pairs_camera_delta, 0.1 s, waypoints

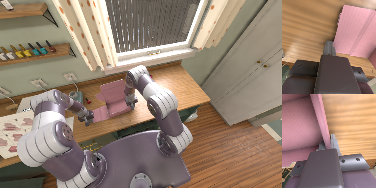R -76 108 894, 3 57 82, 92 -33 19, 14. L -411 220 822, -1 58 81, 93 -30 23, 0. Base. Camera 813, 0 -58 -81

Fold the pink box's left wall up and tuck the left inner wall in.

R: position x=+0 y=+2 z=+2 rotation rx=-0.1 ry=+1.0 rz=-0.6 grip=-9 | L: position x=+3 y=-7 z=-10 rotation rx=+2.6 ry=+5.5 rz=-4.0 | base forward=+0 left=-1 turn_left=+0.0
